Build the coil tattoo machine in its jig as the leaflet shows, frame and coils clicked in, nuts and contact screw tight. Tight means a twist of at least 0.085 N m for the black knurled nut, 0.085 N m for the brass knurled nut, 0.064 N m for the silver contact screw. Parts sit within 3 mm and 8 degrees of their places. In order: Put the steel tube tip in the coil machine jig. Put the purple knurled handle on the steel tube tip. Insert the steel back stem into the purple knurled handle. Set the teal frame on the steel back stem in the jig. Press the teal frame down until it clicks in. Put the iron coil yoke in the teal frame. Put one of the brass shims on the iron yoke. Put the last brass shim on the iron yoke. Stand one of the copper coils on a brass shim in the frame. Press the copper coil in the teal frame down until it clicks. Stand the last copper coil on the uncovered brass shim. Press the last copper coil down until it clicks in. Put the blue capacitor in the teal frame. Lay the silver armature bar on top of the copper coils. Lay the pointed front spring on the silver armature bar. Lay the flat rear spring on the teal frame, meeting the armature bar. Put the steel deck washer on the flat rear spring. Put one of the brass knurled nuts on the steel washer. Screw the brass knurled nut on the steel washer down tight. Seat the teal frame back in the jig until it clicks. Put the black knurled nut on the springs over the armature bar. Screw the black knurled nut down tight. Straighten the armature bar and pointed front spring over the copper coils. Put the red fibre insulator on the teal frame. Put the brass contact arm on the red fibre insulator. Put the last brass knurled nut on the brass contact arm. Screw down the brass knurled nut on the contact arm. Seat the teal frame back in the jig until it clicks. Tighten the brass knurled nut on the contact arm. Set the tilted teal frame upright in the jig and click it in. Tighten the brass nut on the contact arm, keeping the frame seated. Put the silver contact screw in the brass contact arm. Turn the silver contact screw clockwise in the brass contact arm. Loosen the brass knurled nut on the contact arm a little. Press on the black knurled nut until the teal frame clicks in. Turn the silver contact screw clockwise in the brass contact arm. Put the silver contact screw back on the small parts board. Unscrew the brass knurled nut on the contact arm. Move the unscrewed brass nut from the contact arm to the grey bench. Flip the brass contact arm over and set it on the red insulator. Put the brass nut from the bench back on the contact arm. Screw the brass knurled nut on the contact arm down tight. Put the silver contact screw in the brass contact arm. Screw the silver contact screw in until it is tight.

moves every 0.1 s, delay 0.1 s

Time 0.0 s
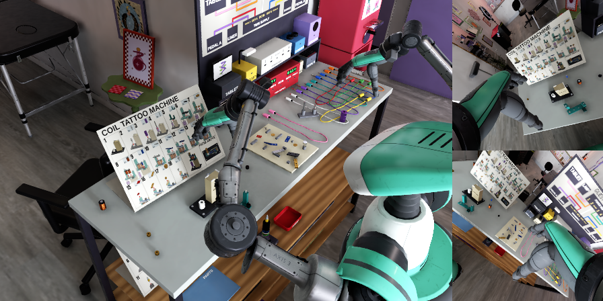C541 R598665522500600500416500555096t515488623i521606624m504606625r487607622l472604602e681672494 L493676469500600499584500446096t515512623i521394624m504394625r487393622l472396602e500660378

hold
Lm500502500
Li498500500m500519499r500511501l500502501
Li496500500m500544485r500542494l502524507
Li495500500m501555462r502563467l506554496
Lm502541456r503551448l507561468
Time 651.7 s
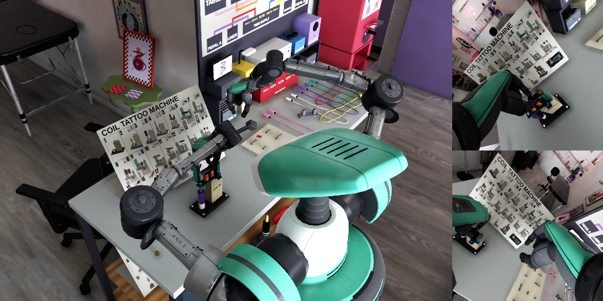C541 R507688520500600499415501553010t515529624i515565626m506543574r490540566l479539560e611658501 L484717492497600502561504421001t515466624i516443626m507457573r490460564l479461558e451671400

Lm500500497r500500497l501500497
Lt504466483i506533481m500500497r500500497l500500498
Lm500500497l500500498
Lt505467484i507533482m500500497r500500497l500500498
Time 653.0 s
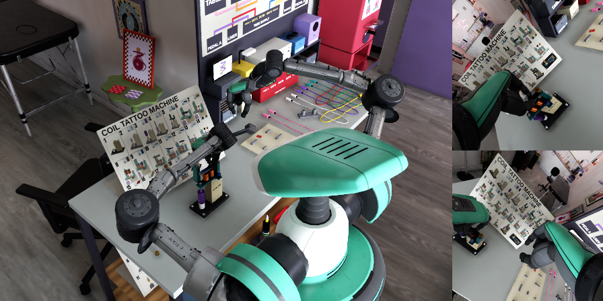C541 R507688520500600499415501553010t515529624i515565626m506543574r490540566l479539560e611658501 L484717491497600503549504413001t517465624i516443626m507456564r490458557l478459551e449672398

hold
L500499499500507500500
L500499500501513500500
L500499500501511500500
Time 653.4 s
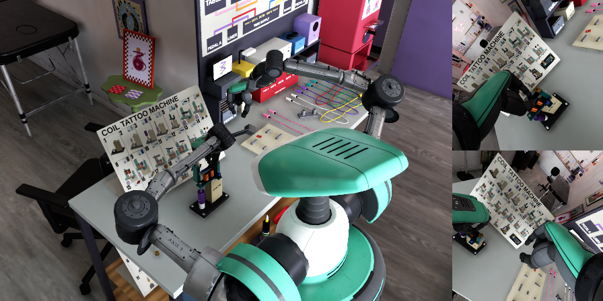C541 R507688520500600499415501553010t515529624i515565626m506543574r490540566l479539560e611658501 L484717491497600503544504410001t517465624i516443626m507455563r490458556l478458551e448672397

hold
Lt500466483
hold
L501499500
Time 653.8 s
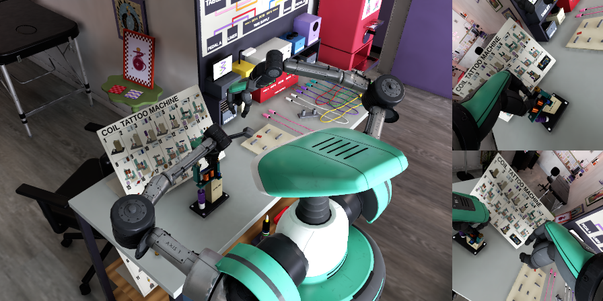C541 R507688520500600499415501553010t515529624i515565626m506543574r490540566l479539560e611658501 L484717491497600504538504407001t518465624i516443626m507455563r490458556l478458551e447673395

L501499500500504500500
L501499500500510500500
L501499500500512500500
hold
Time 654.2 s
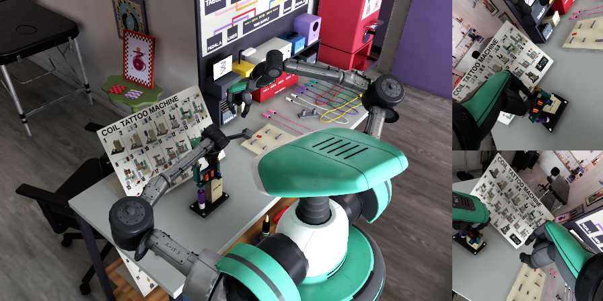C541 R507688520500600499415501553010t515529624i515565626m506543574r490540566l479539560e611658501 L484717491497600504530504405001t517465624i516443626m507455563r490458556l478458551e446674394

L502499500500503499500
Lt502468484i507534481
hold
L501499500500500500500
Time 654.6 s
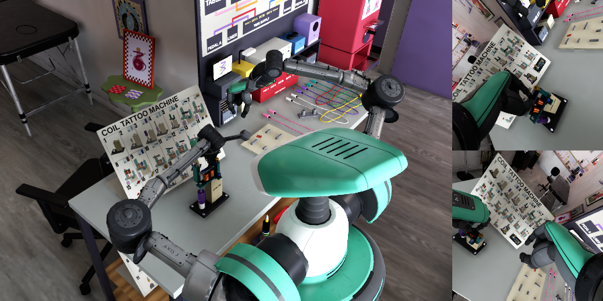C541 R507688520500600499415501553010t515529624i515565626m506543574r490540566l479539560e611658501 L484717491498600504526504404000t515464624i516443626m507455563r490458556l478458551e445675393

hold
hold
hold
Lt508484492i506527484
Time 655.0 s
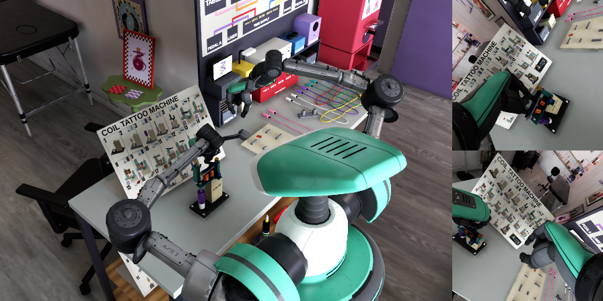C541 R506688520500600499415501553010t515529624i515565626m506543574r490540566l479539560e611658501 L482717492498600504526504404000t510449618i517450623m507455563r490458556l478458551e445675393

hold
hold
Lt509485492i506526485
Lt509487492i507525486r500499500
Lt507498497i503514493m500500502r500501502l500500501
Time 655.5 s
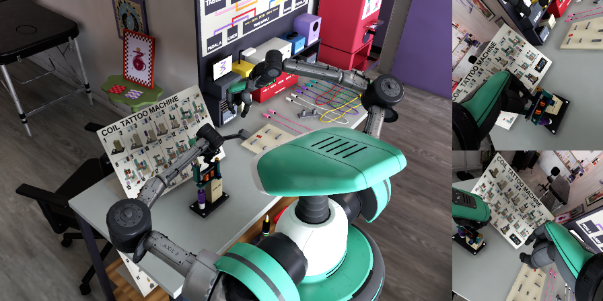C541 R507688520500600499415501553010t515529624i515565626m506543574r490540566l479539560e611658501 L482717492498600504526505404000t508447617i517451624m507455563r490458556l478458551e445675393

Lt505514503i501495501m499502507r500501504l501502503
Lt504523505i500484503r500502506l501502505
Lt504521505i500485503m500501508
Lt505517504i500488502m500500505
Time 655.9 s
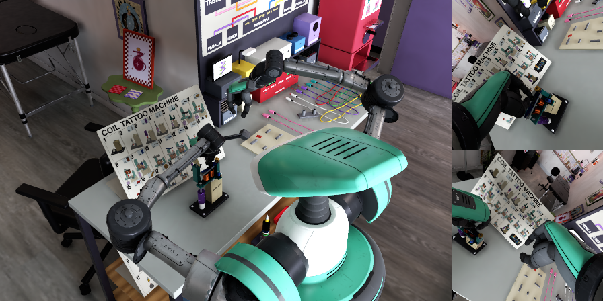C541 R507688520500600499415501553010t515529624i515565626m506543574r490540566l479539560e611658501 L483716492498600504526504404000t510462620i517441626m506456569r490459561l479460555e445675393

Lt504508503i500496501m500501503r500500502l500500502
Lt502502501i499500500m500500502r500500502
Lt500498501r500500502l500500502
Lr500500502l500500502
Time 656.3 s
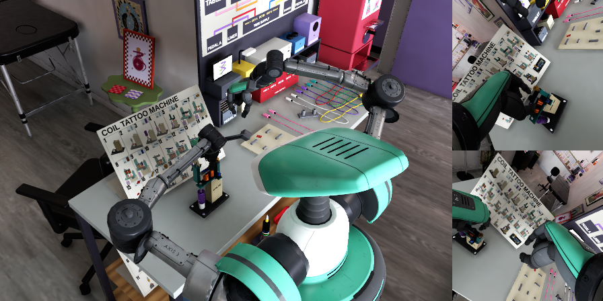C541 R507688520500600499415501553010t515529624i515565626m506543574r490540566l479539560e611658501 L484717491498600504526504403013t514473623i517434627m506457574r490459564l478461558e446675393

Lt500498500
hold
L500500500i499501499
Lt501500501
Li499500500
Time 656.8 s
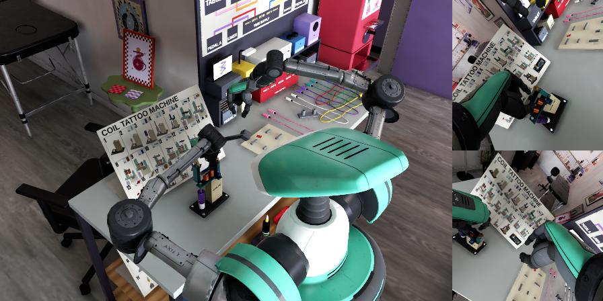C541 R507688520500600499415501553010t515529624i515565626m506543574r490540566l479539560e611658501 L484717491498600504526504404010t514471623i516435626m506457574r490459566l478461559e445675393

hold
L499500499
hold
hold
hold
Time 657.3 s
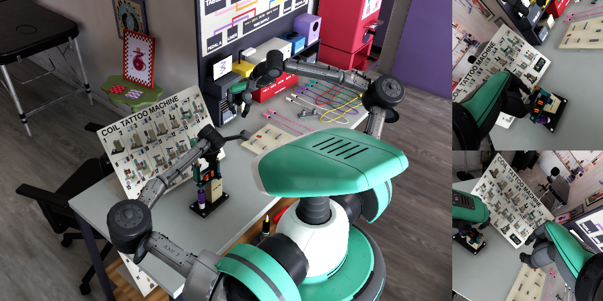C541 R507688520500600499415501553010t515529624i515565626m506543574r490540566l479539560e611658501 L483717491498600504526504404011t515471624i515435627m506456574r490459566l478461559e445675393

L500499500500497500500t500498500i500502500
L500499500500493500500
L501499501500491500500i500501500
L501500500500491500500
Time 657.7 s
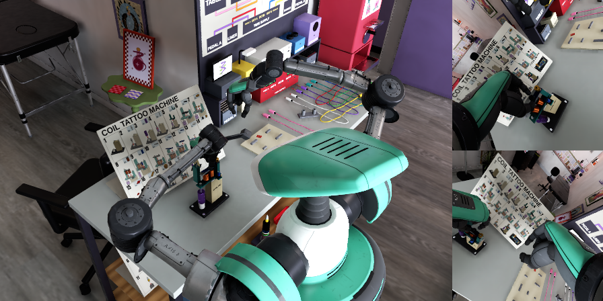C541 R507688520500600499415501553010t515529624i515565626m506543574r490540566l479539560e611658501 L483717491498600504532504405008t515469624i515436627m506456574r490459566l478461559e446674394

L501500500500491500500
L501500500500491500500
L501499500500491500500
L501499500500490500500
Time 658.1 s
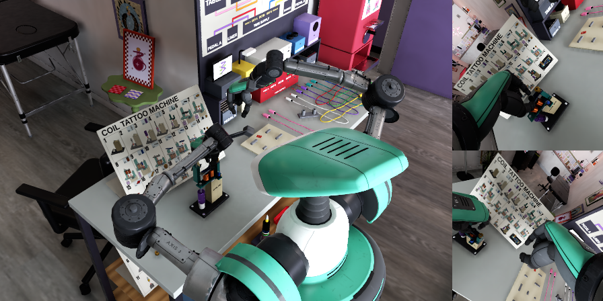C541 R507688520500600499415501553010t515529624i515565626m506543574r490540566l479539560e611658501 L484717491498600503543504410008t515469624i515436627m506456574r490459566l478461559e447674396

L501500500499490500500
L501500500499491500500
L501500500500491500500
L501500500500491500500
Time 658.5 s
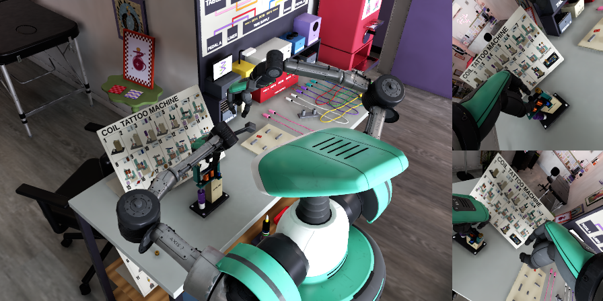C541 R507688520500600499415501553010t515529624i515565626m506543574r490540566l479539560e611658501 L484717491498600502555503416008t515469624i515436627m506456574r490459566l478461559e449673399

L501500500500491500500
L501499500500493500500
L500499500500496500500e504496504
Le502495501
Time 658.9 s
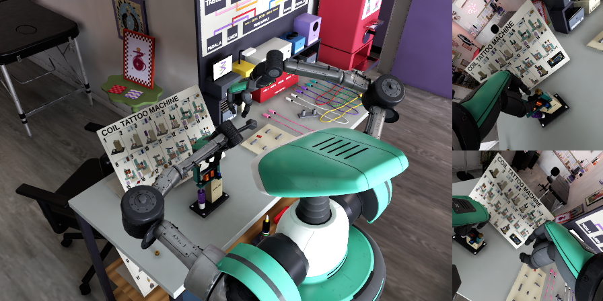C541 R507688520500600499415501553010t515529624i515565626m506543574r490540566l479539560e611658501 L484717492497600503564504423008t515469624i515436627m506456574r490459566l478461559e451672401

L500500500
hold
hold
hold
hold
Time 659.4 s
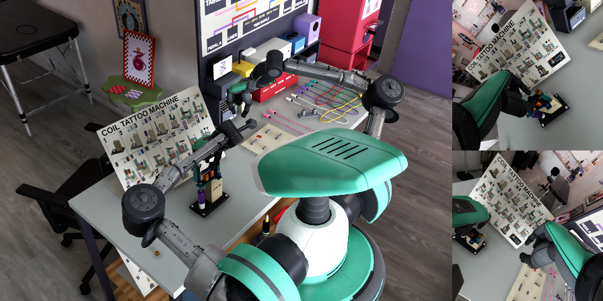C541 R507688520500600499415501553010t515529624i515565626m506543574r490540566l479539560e611658501 L484717492497600502564504423008t515469624i515436627m506456574r490459566l478461559e452671401

L501500499
hold
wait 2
Lt500495500i501509500
hold
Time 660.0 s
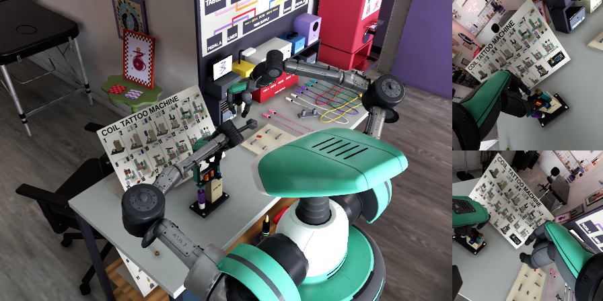C541 R507688520500600499415501553010t515529624i515565626m506543574r490540566l479539560e611658501 L485717491497600502564504423008t515469624i515436627m506456574r490459566l478461559e452671401

Lt500495500i501511498
Lt501493498i502512497
Lt502479492i504524490m500500497r500500498l501500498
Lt504466484i507535481r500500497
